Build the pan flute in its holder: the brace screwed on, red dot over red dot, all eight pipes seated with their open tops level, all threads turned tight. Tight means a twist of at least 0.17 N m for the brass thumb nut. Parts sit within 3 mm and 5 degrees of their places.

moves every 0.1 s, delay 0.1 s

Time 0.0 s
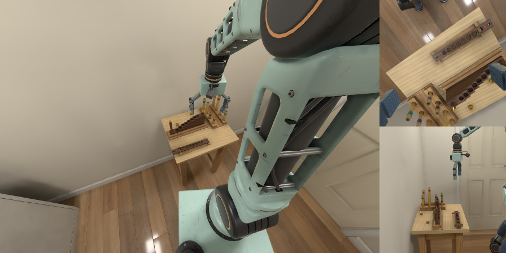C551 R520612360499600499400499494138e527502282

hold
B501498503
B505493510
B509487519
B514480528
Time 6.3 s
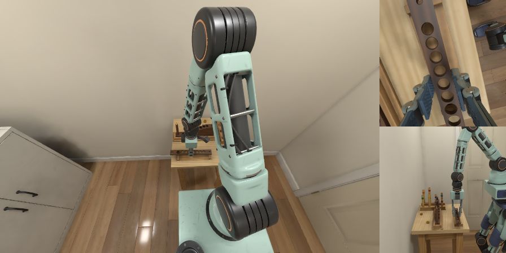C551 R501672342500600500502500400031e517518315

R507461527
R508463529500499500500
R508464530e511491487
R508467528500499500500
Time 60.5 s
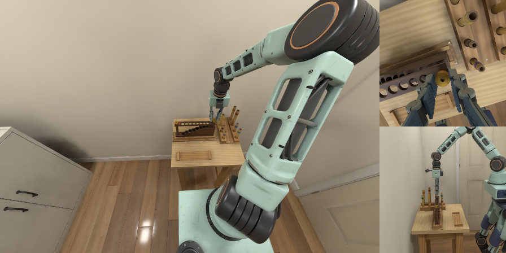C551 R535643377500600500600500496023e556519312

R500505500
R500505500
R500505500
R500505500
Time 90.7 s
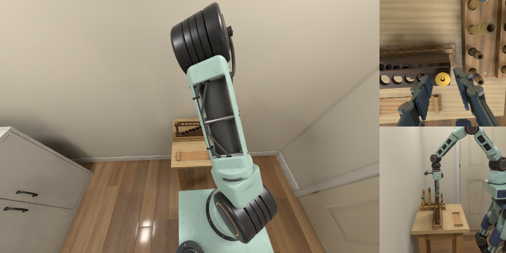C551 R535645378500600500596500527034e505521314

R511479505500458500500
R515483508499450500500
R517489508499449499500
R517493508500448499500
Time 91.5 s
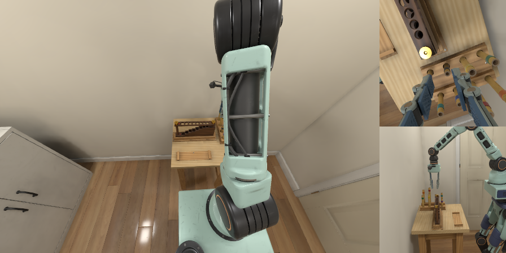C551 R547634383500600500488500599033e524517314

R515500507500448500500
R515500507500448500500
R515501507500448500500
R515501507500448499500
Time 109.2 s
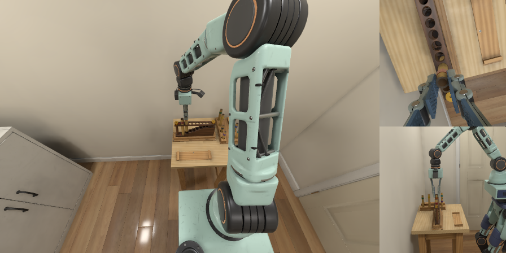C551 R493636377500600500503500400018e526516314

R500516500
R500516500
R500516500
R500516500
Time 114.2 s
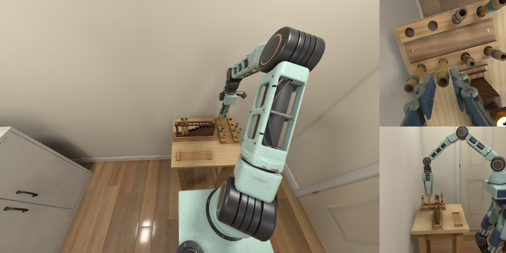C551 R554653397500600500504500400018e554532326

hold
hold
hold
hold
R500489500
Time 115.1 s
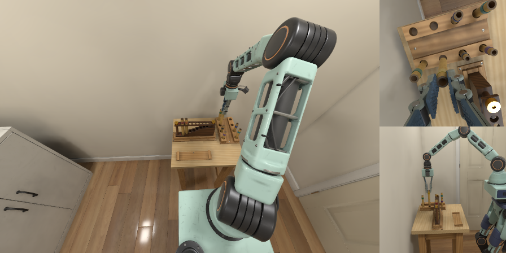C551 R552640397500600500504500400017e552525321

R475460490
R467465487
R462469487
R461473486
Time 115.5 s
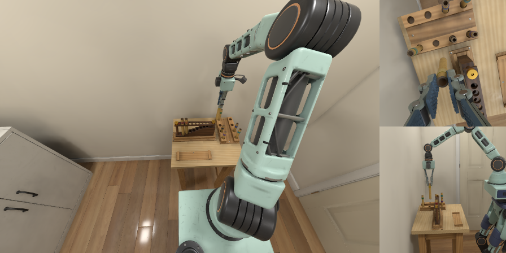C551 R539624391500600501504501400017e545517312

R459476485
R457479484500500501500
R456482484
R456486483
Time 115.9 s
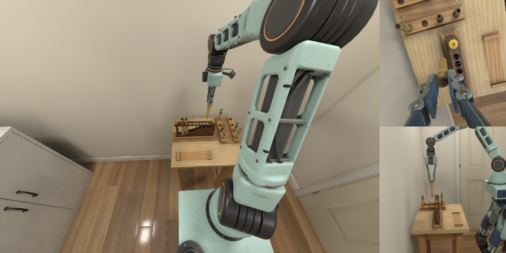C551 R521614384500600501504501400017e538511305

R456489483
R458494484
R463499487
R474506491
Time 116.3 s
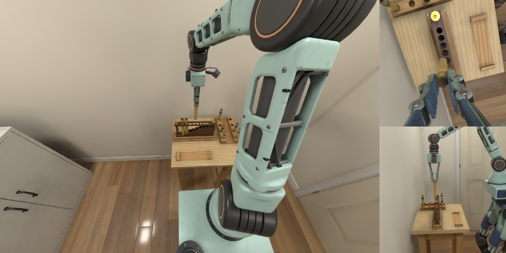C551 R503612378501600501504501400017e532509302

R485509495
R493506498
R498502499
hold
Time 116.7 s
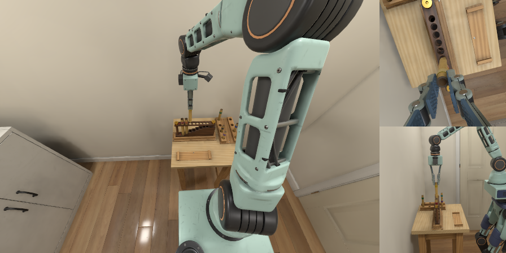C551 R499614376500600500504500400017e531509302

hold
R501505501
R501511502
R501514502
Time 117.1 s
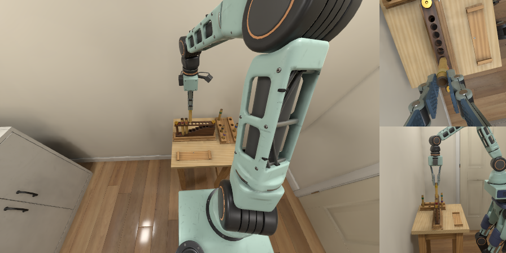C551 R499616376500600500504500400017e531510303

R500514501
R500519499
R500526500
R500536500
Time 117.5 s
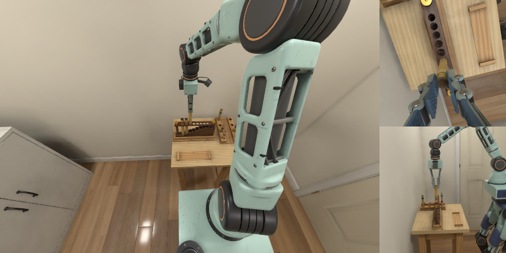C551 R499622377500600501504501400017e530511307

R500541501
R500536500
R500529500
R500523500
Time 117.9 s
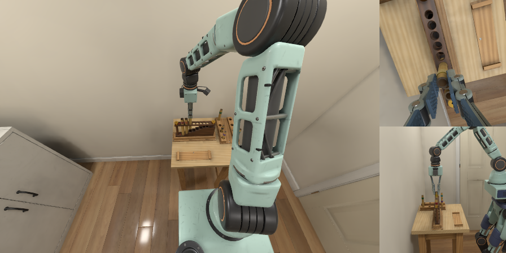C551 R499634377500600500504500400017e530515312

R500520500
R500519500
R500518500
R500517500
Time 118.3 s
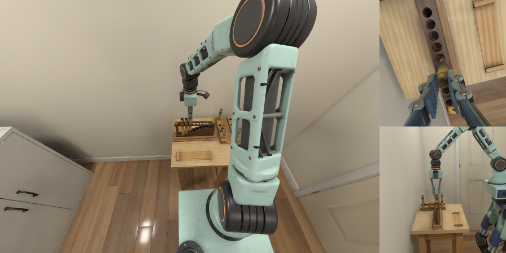C551 R499638377500600501504501400017e530516314

R500516500
R500516500
R500516500
R500516500
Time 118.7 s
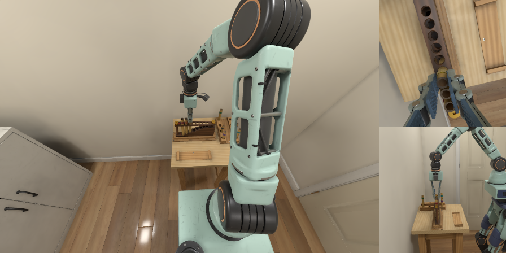C551 R499641377500600500504500400017e529517316

R500515500
R500513500
hold
hold
R500506500
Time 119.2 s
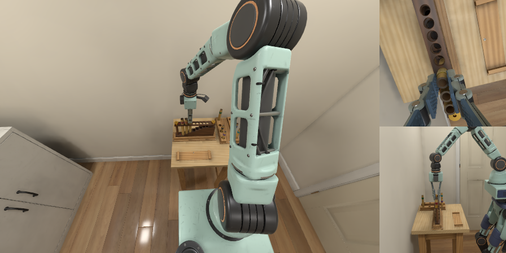C551 R498642377500600500504500400017e529518316

R500501500
R500499500
R500498500500500500514
hold
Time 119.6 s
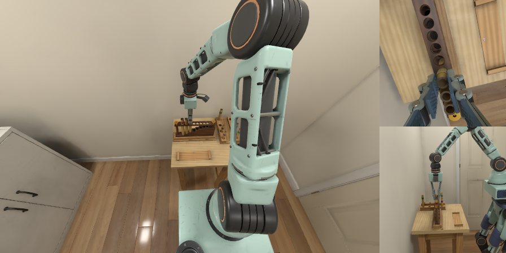C551 R499642376500600500504500400017e530517315

hold
hold
hold
hold
R500491500
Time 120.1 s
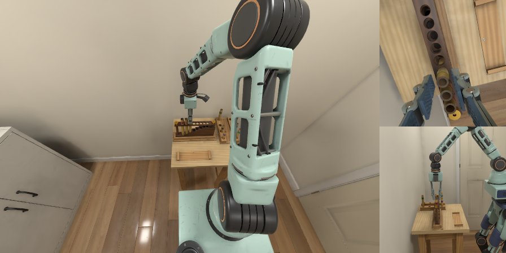C551 R499642376500600500504500400031e530517315

R502483501
R508485504
R516492510
R528499518
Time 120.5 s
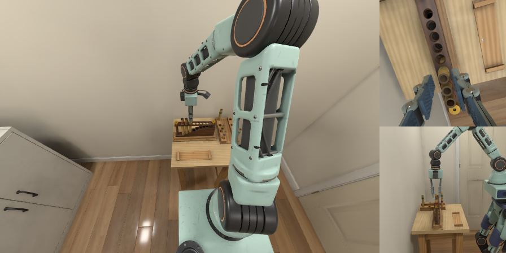C551 R501636378500600500504500400031e532516313

R538505524
R543508527
R544509527
R545510528
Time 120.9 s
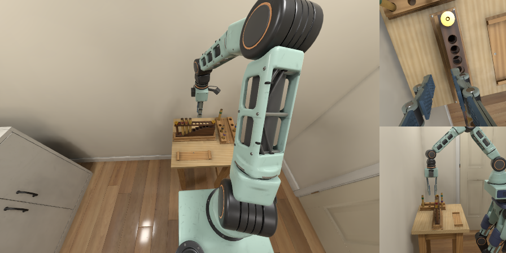C551 R517638388500600500504500400031e539521319

R545511528
R545511527
R545511527
R542511526500500499500
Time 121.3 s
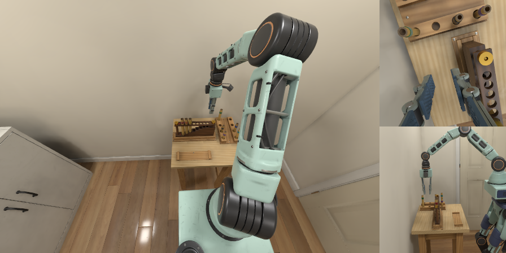C551 R537643400499600500504500400031e548530326

R538511524
R530509519
R521506513
R510502506
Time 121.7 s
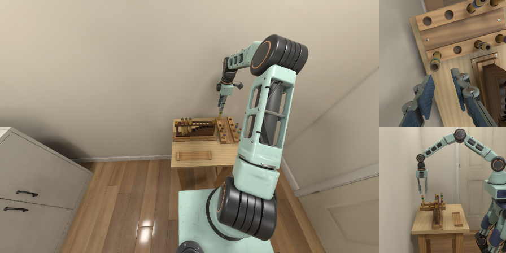C551 R552647410499600499504499400031e553539332

R503500502
hold
hold
hold
R500509500
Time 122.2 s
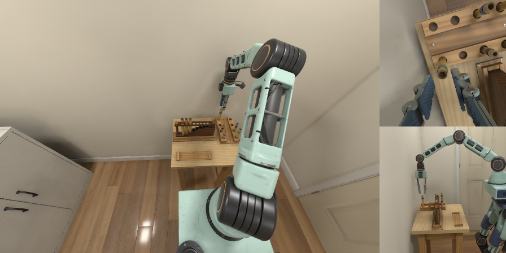C551 R554647411500600500504500400031e554539332

R500518500
R499520500
R499515501
R500509500
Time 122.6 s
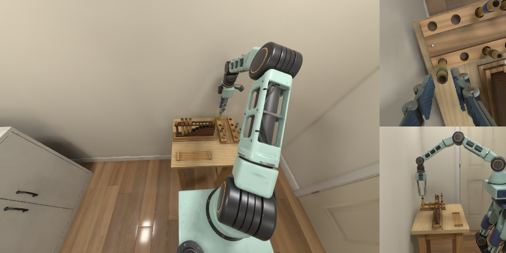C551 R553654411500600500504500400031e554543334

hold
hold
R500499500501500500478
hold
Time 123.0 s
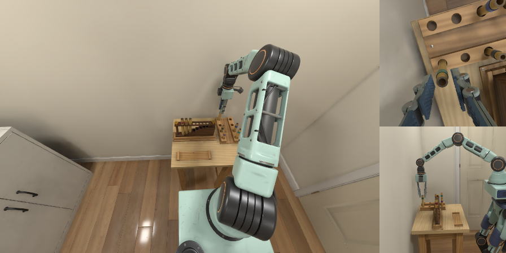C551 R553655411500600500504500400031e554543334

R500500500
hold
hold
hold
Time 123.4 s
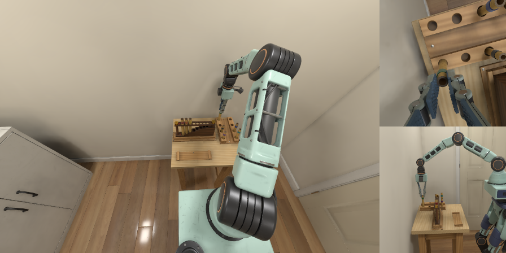C551 R553655411500600501504501400016e554542334

hold
hold
R500489500
R499475500
R496462497
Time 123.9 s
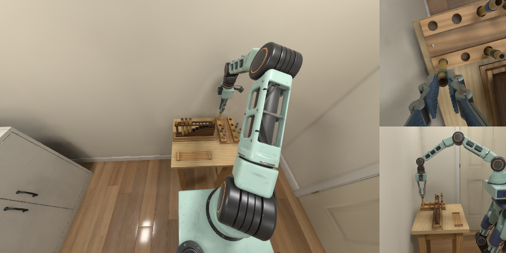C551 R553650411500600501504501400016e554540332

R491456493
R481457486
R471462480
R464468476
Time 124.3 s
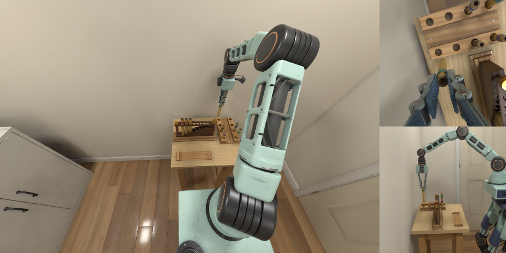C551 R545632405500600501504501400016e549528324

R461474473
R460478471
R459482471
R457484471
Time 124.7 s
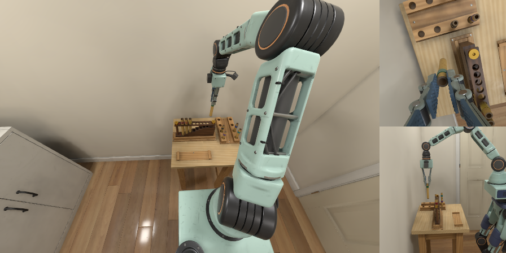C551 R528622393500600501504501400016e541517313

R457487471
R459489472
R461491473499500501500
R469494479
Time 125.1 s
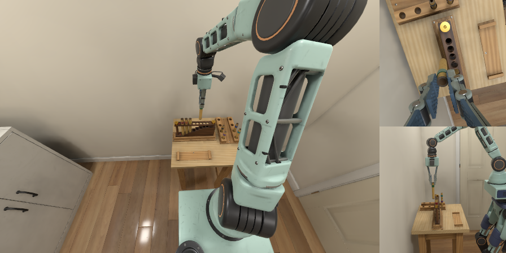C551 R510617380500600501504501400016e535510304

R479497485
R490499493
hold
R500500500
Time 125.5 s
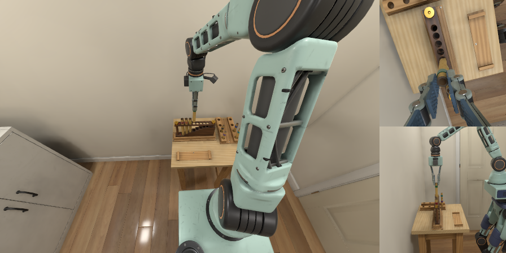C551 R505616376500600500504500400016e533509302

hold
R500500500
R501505501
R501510502
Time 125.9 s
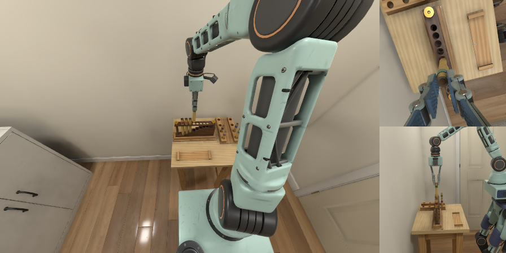C551 R505617376500600500504500400016e533509302

R500513501
R499514500
R499519500
R500525500
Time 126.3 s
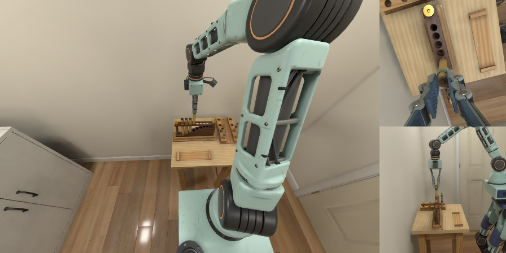C551 R504622377500600500504500400017e533511306

R500534500
R500534500
R501529499
R501523499
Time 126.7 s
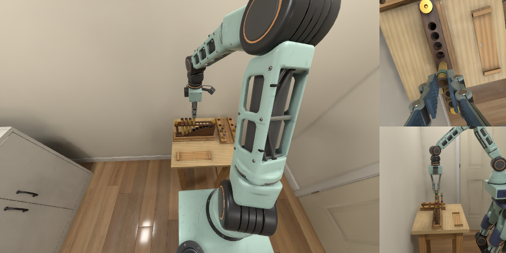C551 R504633377500600500504500400016e533514310

R500519500
R500516500
R500515500
R501514500
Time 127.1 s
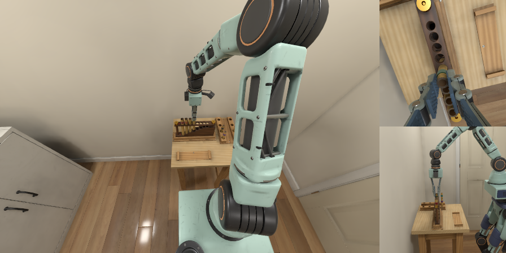C551 R504638377500600500504500400016e532515313

R500514500
R500513500
R500512500
R500512500
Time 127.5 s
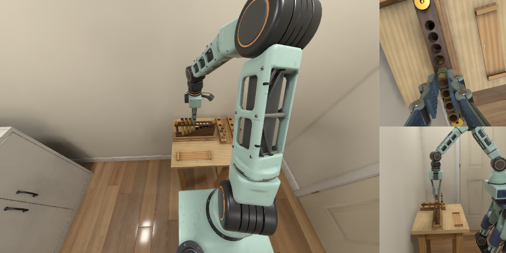C551 R504641377500600500504500400016e532516314

R500513500
R500512500
R500510500
hold
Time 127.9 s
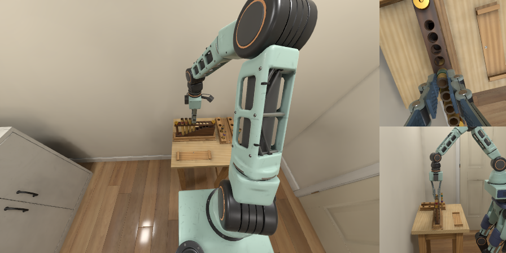C551 R504642377500600500504500400016e532517316

hold
R500505500
R500501500
R500499500
R500498500500500500514
hold
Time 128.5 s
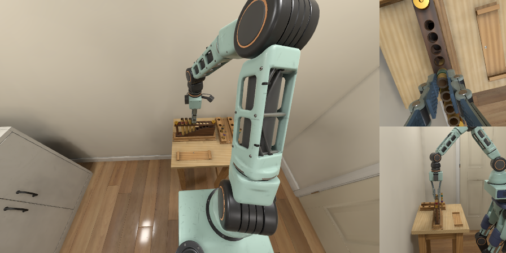C551 R505642376500600500504500400017e532517314

hold
hold
hold
hold
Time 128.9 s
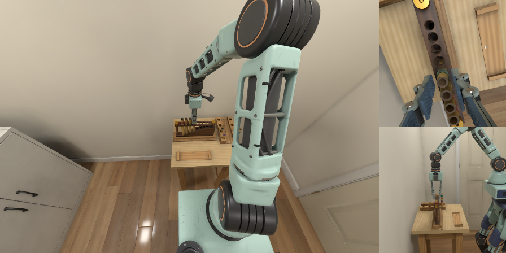C551 R504642376500600500504500400030e532517314

R500491500
R502483500
R508485499
R517492498
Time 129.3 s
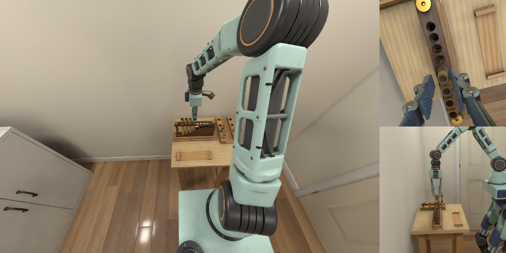C551 R506636377500600500504500400031e533514311

R531498497
R543502496
R550505495
R552507496
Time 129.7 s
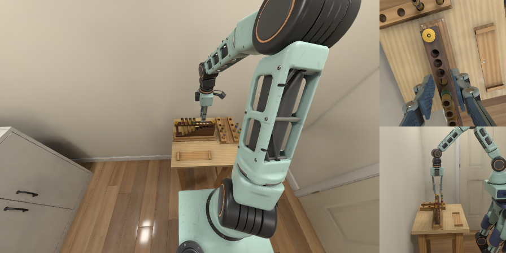C551 R523637375500600500504500400030e540513308

R552508495
R552509495
R552510495
R551510495
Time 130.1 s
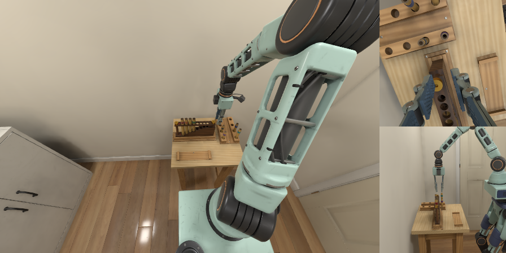C551 R545641373499600500504500400031e549514306

R552511495
R550512495
R548513496
R543513497500500499500
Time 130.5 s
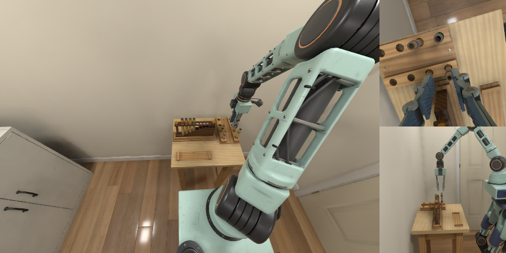C551 R567646371499600500504500400031e559517307

R533513497
R522511498
R510506499
hold
